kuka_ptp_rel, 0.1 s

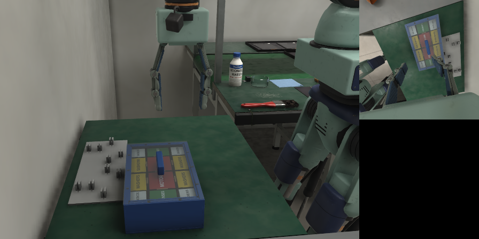R joints 14 36 43 112 -34 46 -42, 455 157 980, 0 0 -100, 100 1 0, 80. Torso joints 429. Camera 530 823 1217, -10 -92 -39, -99 11 0

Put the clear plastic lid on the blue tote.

END
